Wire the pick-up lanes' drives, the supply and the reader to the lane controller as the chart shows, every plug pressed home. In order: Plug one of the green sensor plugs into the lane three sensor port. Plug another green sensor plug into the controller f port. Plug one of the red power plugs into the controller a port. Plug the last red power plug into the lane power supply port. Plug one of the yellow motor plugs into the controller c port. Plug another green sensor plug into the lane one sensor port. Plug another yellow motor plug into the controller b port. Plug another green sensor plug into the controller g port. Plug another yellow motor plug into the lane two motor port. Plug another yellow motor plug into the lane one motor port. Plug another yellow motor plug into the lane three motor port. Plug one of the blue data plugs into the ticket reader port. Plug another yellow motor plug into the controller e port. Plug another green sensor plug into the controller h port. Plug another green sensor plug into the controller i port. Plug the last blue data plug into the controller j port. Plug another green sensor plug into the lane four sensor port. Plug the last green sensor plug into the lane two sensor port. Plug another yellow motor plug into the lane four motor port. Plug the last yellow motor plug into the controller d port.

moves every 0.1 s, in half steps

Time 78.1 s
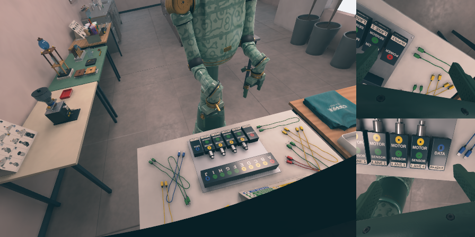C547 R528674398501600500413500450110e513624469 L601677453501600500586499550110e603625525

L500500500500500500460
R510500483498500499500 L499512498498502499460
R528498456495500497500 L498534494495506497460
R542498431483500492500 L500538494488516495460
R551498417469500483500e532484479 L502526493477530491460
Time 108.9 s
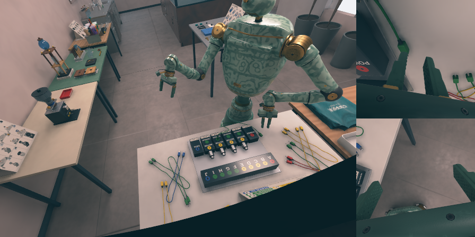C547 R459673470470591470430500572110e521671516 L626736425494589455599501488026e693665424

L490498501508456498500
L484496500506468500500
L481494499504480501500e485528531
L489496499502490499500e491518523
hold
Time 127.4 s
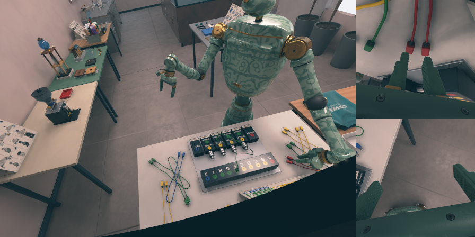C547 R459673470470591470430500572110e521671516 L650737364457582538434501425022e670671412

L498504509
L499504511
L499506511
L498506509
L499506511
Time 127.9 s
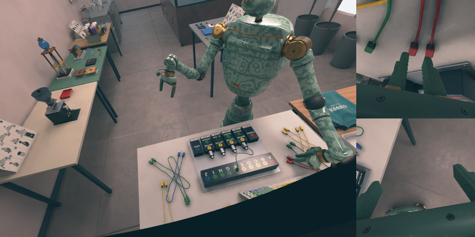C547 R459673470470591470430500572110e521671516 L650739367457582538434501425022e671672415

L499506511
L498506509
L498506507
L496506507
L496508507
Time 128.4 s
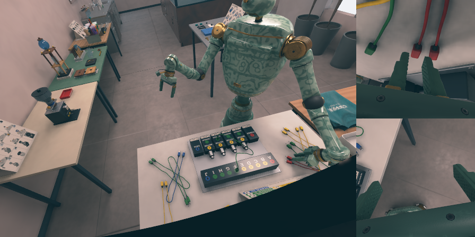C547 R459673470470591470430500572110e521671516 L649741369457582538434501425022e671674417

L498510507
L498508507
L497508505
L497508505
L497506503
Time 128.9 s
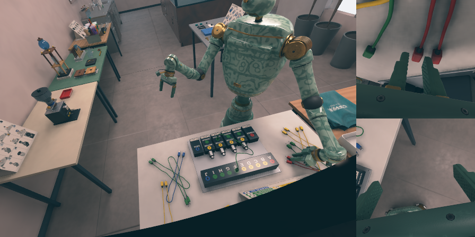C547 R459673470470591470430500572110e521671516 L648744370457582539434501425022e670675418

L499506502
L499506502
L497506503
L497506503
L499506502
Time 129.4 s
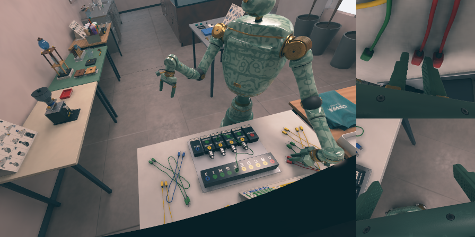C547 R459673470470591470430500572110e521671516 L647746371457582539434501425022e669675418

L499506502
hold
hold
L500500500500498500478
hold
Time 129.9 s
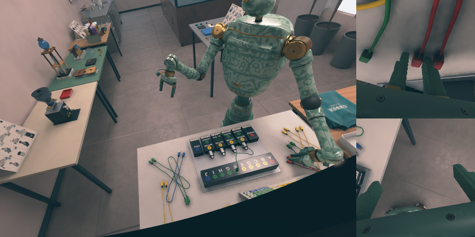C547 R459673470470591470430500572110e521671516 L647746371457582538434501425022e669675418

hold
hold
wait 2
L498472501495504497500
L494444502492508492500
L487442505483514482500
